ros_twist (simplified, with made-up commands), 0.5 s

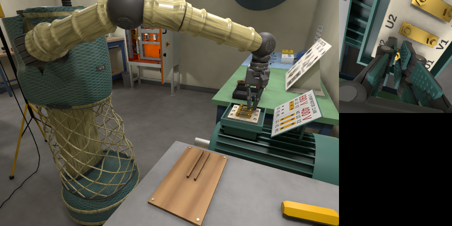R 944 69 88, 0 0 -100, -100 -9 0, 8. Base. Camera 978 -737 420, -41 79 -44, 89 45 -3

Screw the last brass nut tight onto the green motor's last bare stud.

twist: {linear: {x: 0.000, y: 0.000, z: 0.000}, angular: {x: 0.00, y: 0.01, z: -0.56}}
gripper: {position: 0.023}
cmd_vel: {linear: {x: 0.000, y: 0.000}, angular: {z: 0.000}}
